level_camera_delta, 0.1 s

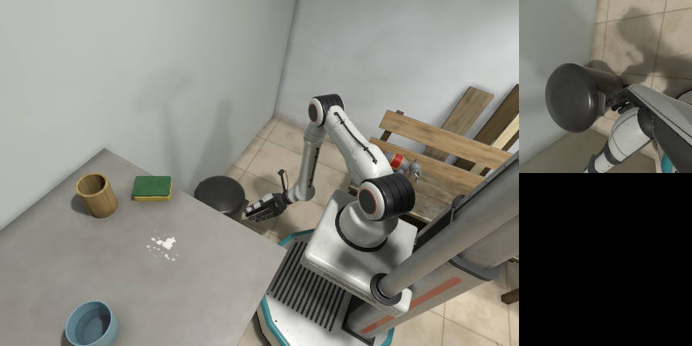R 95 1259 757, -88 29 -37, 8 87 50, 136, tips 21 -16 175, 30 149 177, 6 149 178, -18 150 173, -40 147 146. Camera 1654, 9 78 61, 99 -12 0

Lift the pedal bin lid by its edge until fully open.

R490496505500500500500t500500500i500500500m500500500r500500500l500500500
